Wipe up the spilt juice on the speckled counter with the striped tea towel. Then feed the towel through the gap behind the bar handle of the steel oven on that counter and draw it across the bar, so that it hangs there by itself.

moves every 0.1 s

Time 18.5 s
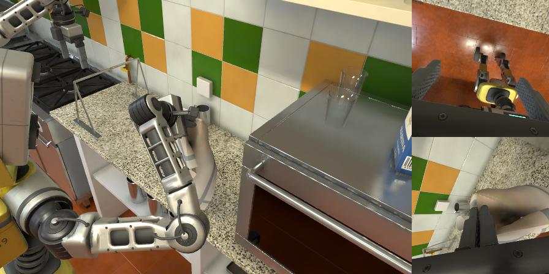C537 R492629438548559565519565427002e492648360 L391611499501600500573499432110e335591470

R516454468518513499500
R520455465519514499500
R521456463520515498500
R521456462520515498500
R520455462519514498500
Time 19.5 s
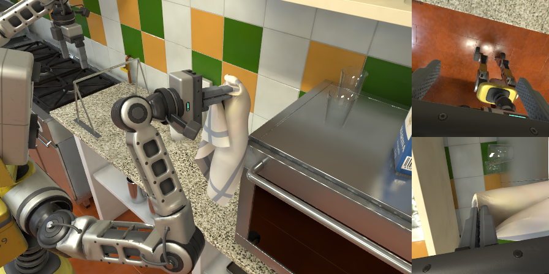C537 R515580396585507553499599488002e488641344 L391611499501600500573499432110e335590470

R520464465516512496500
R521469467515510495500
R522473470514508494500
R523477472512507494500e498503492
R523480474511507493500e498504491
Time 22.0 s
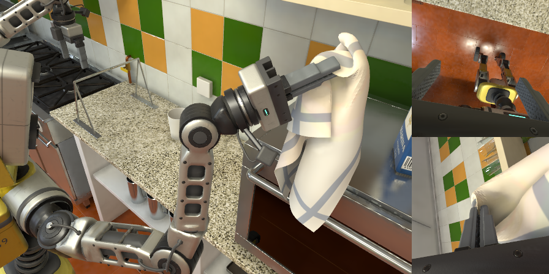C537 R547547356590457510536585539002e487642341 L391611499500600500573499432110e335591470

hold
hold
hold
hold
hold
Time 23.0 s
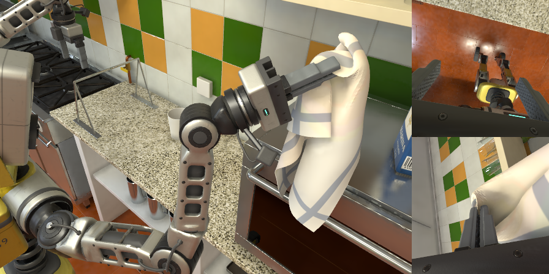C537 R547547356590457510536585539002e487642341 L391611499500600500573499432110e335591470

hold
hold
hold
hold
hold
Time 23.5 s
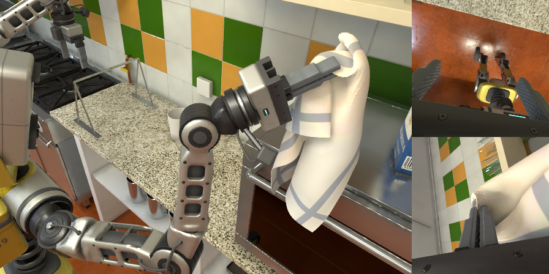C537 R547547356590457510536585539002e487642341 L391611499500600500573499432110e335591470

hold
hold
hold
hold
hold
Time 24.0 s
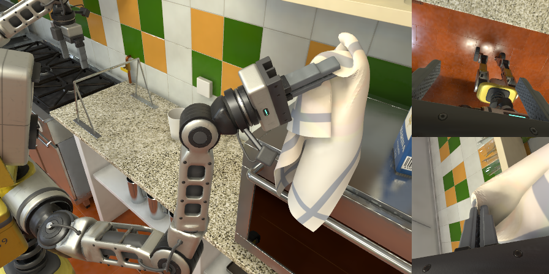C537 R547547356590457510536585539002e487642341 L391611499500600500573499432110e335591470

hold
hold
hold
hold
hold
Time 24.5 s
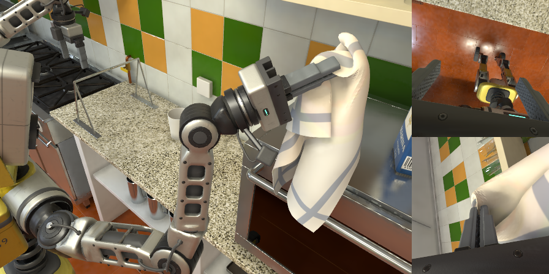C537 R547547356590457510536585539002e487642341 L391611499500600500573499432110e335591470

hold
hold
hold
hold
hold
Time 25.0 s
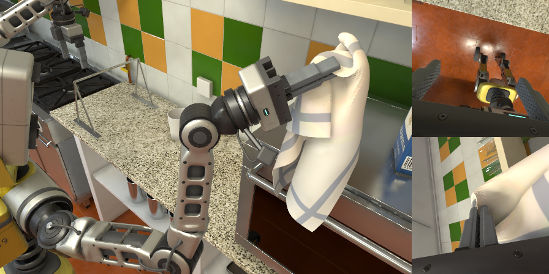C537 R547547356590457510536585539002e487642341 L391611499500600500573499432110e335591470

hold
hold
hold
hold
hold
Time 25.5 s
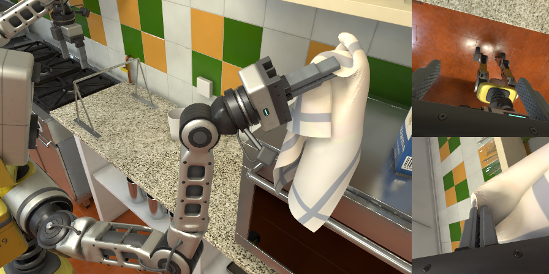C537 R547547356590457510536585539002e487642341 L391611499500600500573499432110e335591470

hold
R504500503
R508501507
R515501513499500501500
R520501518
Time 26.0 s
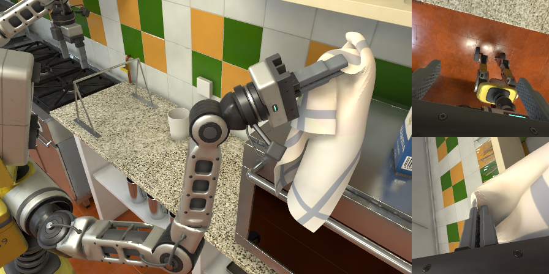C537 R552548360590458511535585538002e488641344 L391611499500600500573499432110e335591470

R522502520499500501500
R524502521498500501500
R524501521498500501500
R524502522499500501500e500490515
R523504520499500502500e499491512
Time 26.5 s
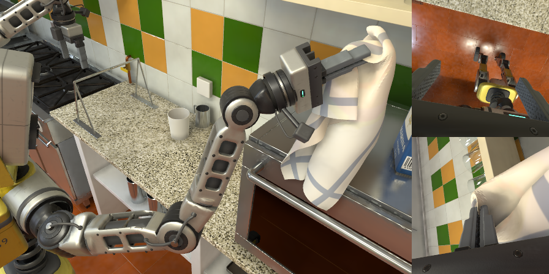C537 R566549372591461512533587536002e488637353 L391611499500600500573499432110e335591470

R520506517498500502500e499492509
R514510513497500502500e500498504
R508515506497500502500e502507497
R503521502497500503500e503513490
R500524499497500504500
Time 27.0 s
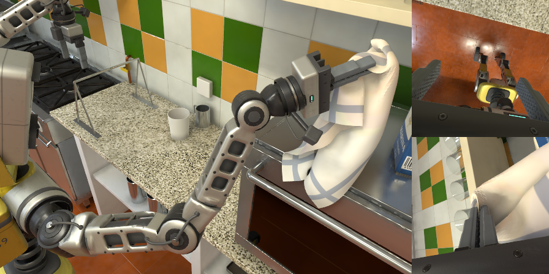C537 R571557376593466514529591531002e489638353 L391611499501600499573499432110e335591470

R498524498496500504500
R497522498496500503500
R494519494496500503500
R490515488496500504500
R483509481497500503500
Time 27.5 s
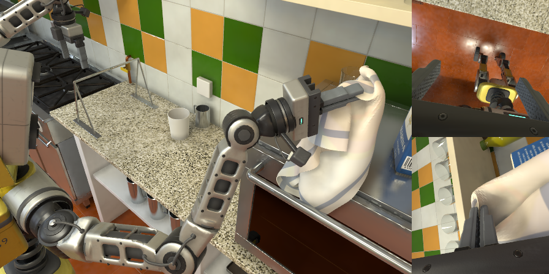C537 R567568372595473516522594524002e489646344 L391611499500600499573499432110e335591470

R478505476497500503500
R475503473497500503500
R475502472497500503500
R475502473497500503500
R475502473497499503500
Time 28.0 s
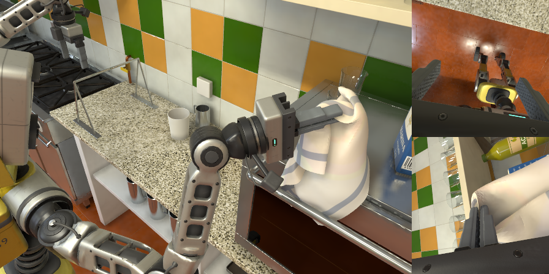C537 R553569357596479517517597518002e484649331 L391611499500600499573499432110e335591470

R475502473497500503500
R477503474497500503500
R484505482498500502500
R494507493498500502500
R506509506498500502500
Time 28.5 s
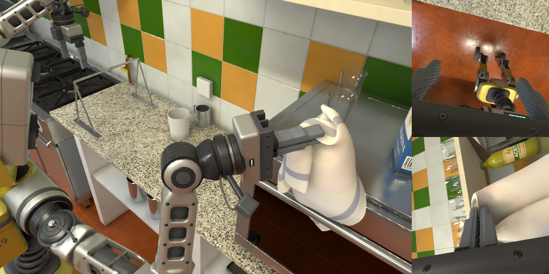C537 R545572348597485518513598514002e480650324 L391611499500600500573499432110e335591470

R515511516498500502500
R520512521498500502500
R520513523
R519514521499500501500e501501502
R517516518498500502500
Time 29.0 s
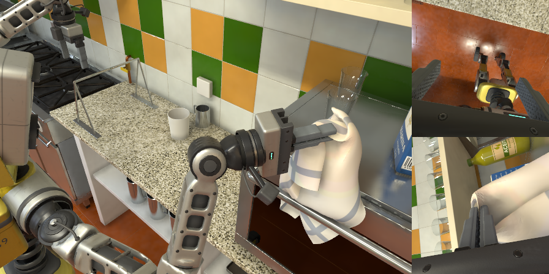C537 R556580359598488519510599511002e482651326 L391611499501600500573499432110e335591470

R512519512498500502500
R507524508497500502500
R503528503497500503500
R501530501497500504500
R500530501496499504500
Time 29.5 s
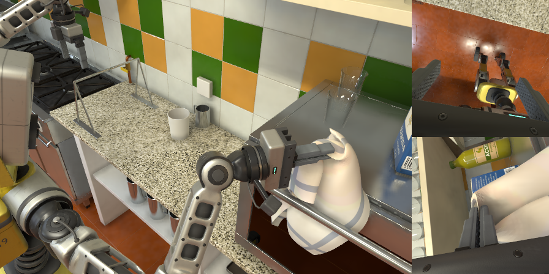C537 R558594363598495519504600505002e478654319 L391611499500600499573499432110e335591470

R500530501496499503500
R500530500496500503500
R500530500496500504500
R500529500497500504500
R500527500497500503500
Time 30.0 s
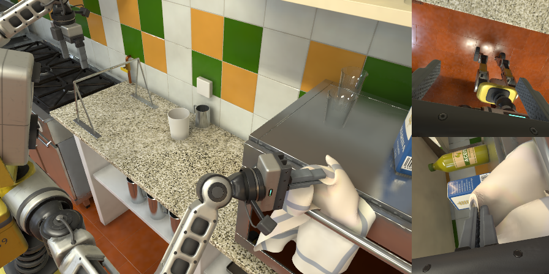C537 R558611363598502519498600498002e469655310 L391611499500600499573499432110e335591470

R501520500498500502500
R501512500499500501500
R500506501499500501500
hold
hold
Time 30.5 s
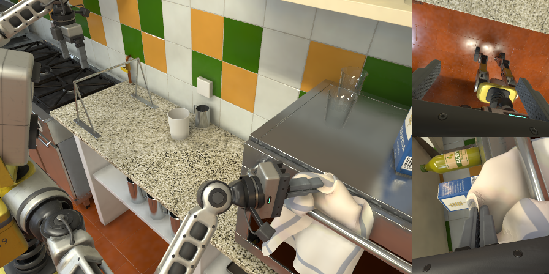C537 R559615363598504519497600496002e466654307 L391611499500600499573499432110e335591470

hold
hold
hold
hold
hold
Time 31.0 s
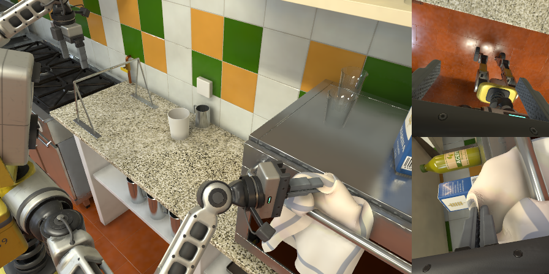C537 R559615363598504519496600496002e466654307 L391611499500600500573499432110e335591470

hold
hold
hold
hold
hold
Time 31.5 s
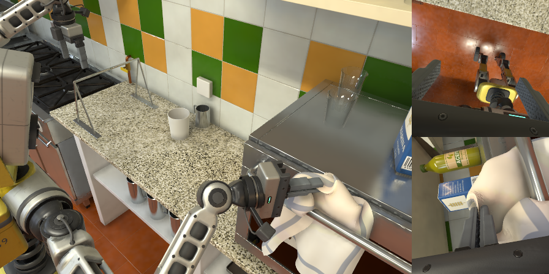C537 R559615363598504519496600497002e466654307 L391611499500600500573499432110e335591470

hold
hold
hold
hold
hold
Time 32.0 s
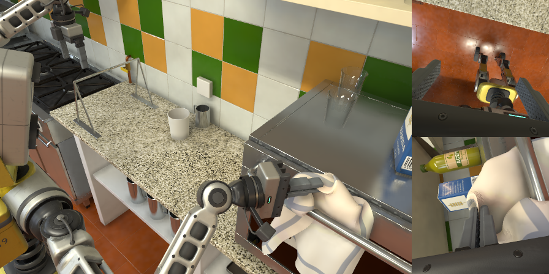C537 R559615363598504519496600496002e466654307 L391611499500600500573499432110e335591470

hold
hold
hold
hold
hold
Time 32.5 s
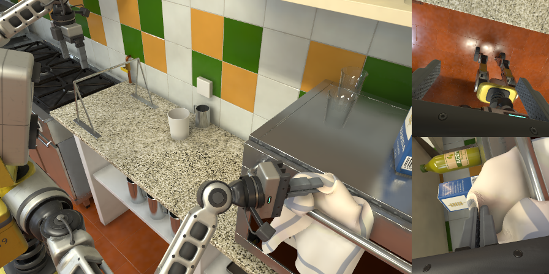C537 R559615363598504519496600496002e466654307 L391611499500600500573499432110e335591470

hold
R497502497
R494504493499500501500
R490507488498499502500
R487510484497499502500
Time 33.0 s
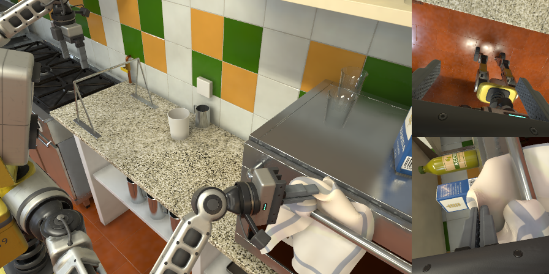C537 R555618359598506520495600494002e463654304 L391611499500600499573499432110e335591470

R486514482497500503500
R486518483497500503500e478503486
R488522487496500504500e479502488
R491525489495500505500
R494527493494500505500
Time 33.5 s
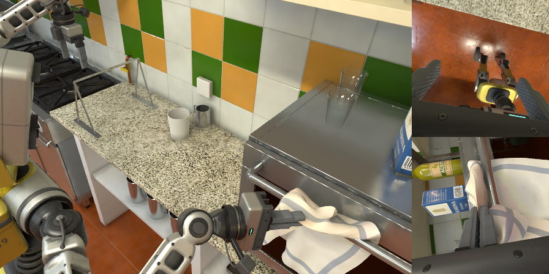C537 R549629351597515519488598487002e450654297 L391611499500600499573499432110e335591470

R497528497495500505500
R501529501495500505500
R504529504495500504500
R507526507495500504500
R508523509495500505500
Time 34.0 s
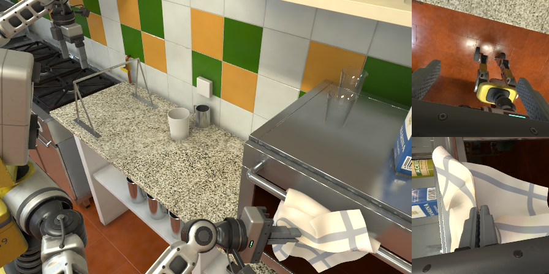C537 R551644353595524517480595477002e448653296 L391611499501600500573499432110e335591470

R507517508497500504500
R505510505498500502500
R502505502
hold
hold
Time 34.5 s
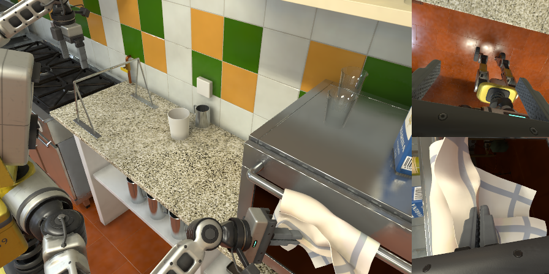C537 R552648355595528516477594475002e451653297 L391611499500600500573499432110e335591470

hold
hold
hold
hold
hold
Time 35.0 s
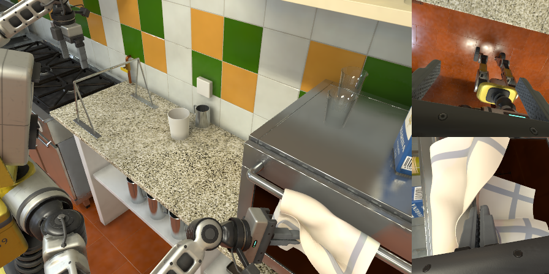C537 R552648355595528516477594475002e451653297 L391611499500600500573499432110e335591470

hold
hold
hold
hold
hold
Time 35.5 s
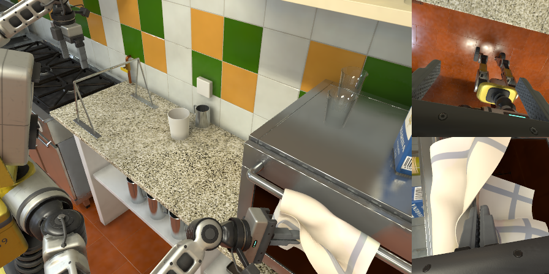C537 R552648355595528516477594475002e451653297 L391611499500600500573499432110e335591470

hold
hold
hold
hold
hold
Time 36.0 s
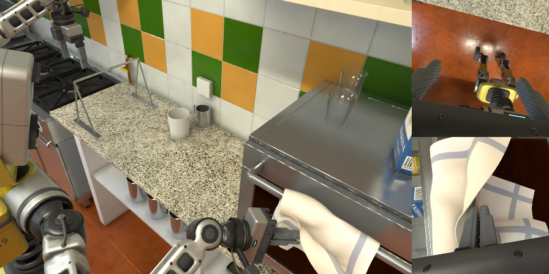C537 R552648355595528516477594475002e451653297 L391611499500600500573499432110e335591470

hold
hold
hold
R500500500500500500506
hold
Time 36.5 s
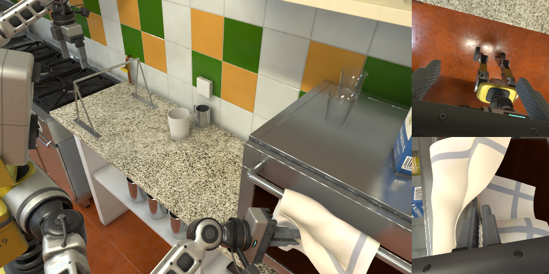C537 R552648355595528516477594475007e451653297 L391611499500600500573499432110e335591470

hold
hold
R500499500500500500517
R499499500
R496499500500500500512
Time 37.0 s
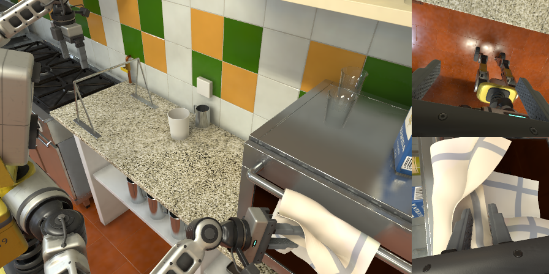C537 R552648355595528516477594475035e451653297 L391611499500600500573499432110e335591470

R491498499
R485495497500500500506
R478493496
R473494494498499502509
R472497489495498504500
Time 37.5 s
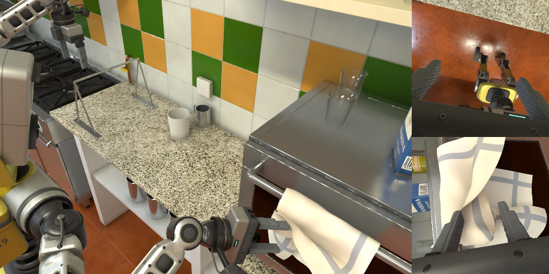C537 R541646353594530516475593472051e444652294 L391611499500600499573499432110e335591470

R471500485492496506511
R470503481490495509500
R470504480488494510510
R470504480487494510500
R473504482489495509505
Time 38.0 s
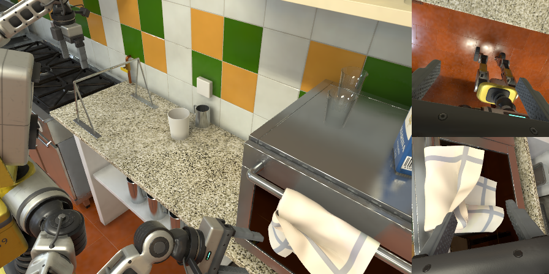C537 R524647342586548517465580451077e427648290 L391611499500600499573499432110e335591470

R480503486492496507500e487504498
R488502491494497505500e496508498
R495501496e499504499
R499500499e501502500
Re501501500
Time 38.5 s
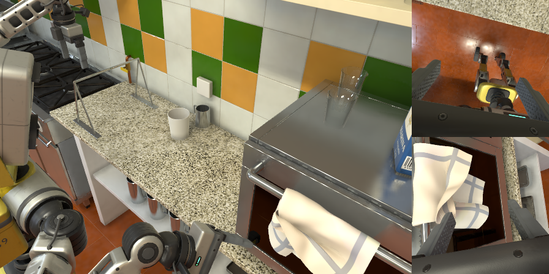C537 R519648339582554516462574444077e423650290 L391611499501600499573499432110e335591470

hold
hold
hold
hold
hold
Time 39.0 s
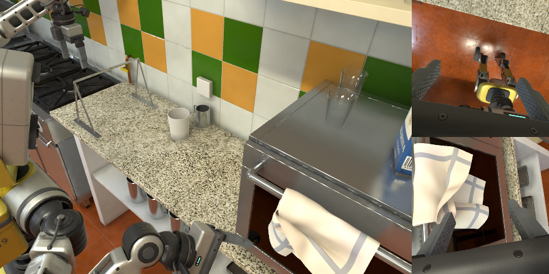C537 R519648339582554516462574445077e423650290 L391611499500600500573499432110e335591470

hold
hold
hold
hold
hold
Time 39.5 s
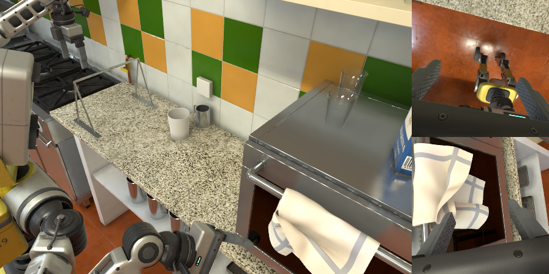C537 R519648339582554516462574445077e423650290 L391611499500600500573499432110e335591470

hold
hold
hold
hold
hold
